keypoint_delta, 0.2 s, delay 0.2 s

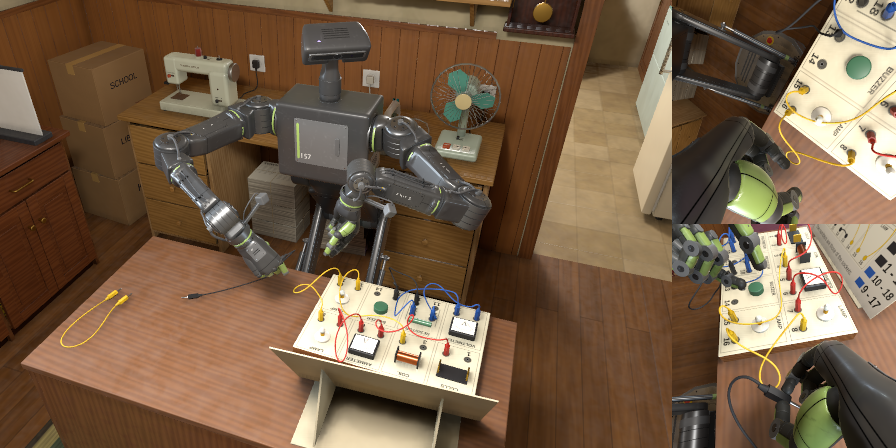R -140 927 1115, 22 80 56, 65 31 -70, 1, tips 17 35 106, 19 57 107, 6 45 63, -10 43 56, -22 42 51. L -2 855 1083, -57 70 -43, -31 -67 -68, 12, tips 15 -27 124, 16 -66 125, 6 -43 74, -10 -40 66, -21 -39 59. Base. Camera 1827, 1 58 82, 100 -1 0

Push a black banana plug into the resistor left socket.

R511505494555487489541485491t502513493i502489494m500500500r500500500l500500500 L489516505444466558452473545t500499500i500499500m500500499r500500499l500500499 B500500500
